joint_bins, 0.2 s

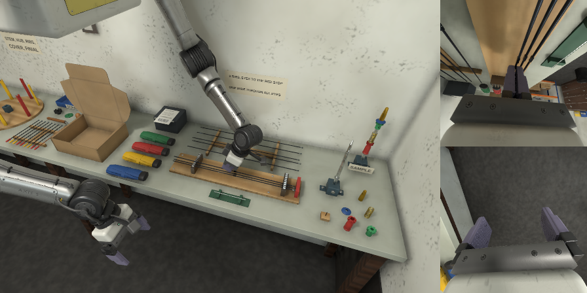R joints -35 19 -15 102 -6 -40 28, 195 -260 98, 42 0 -91, 0 -100 0, 94. L joints 18 11 -49 57 36 -82 31, 339 137 54, -39 0 -92, 0 -100 0, 2. Torso joints 650. Base. Camera 535 -520 742, -25 72 -65, 95 32 -1

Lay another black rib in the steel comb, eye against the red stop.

128 128 128 128 128 128 128 255 129 127 128 125 128 129 127 33 128 128 128 128
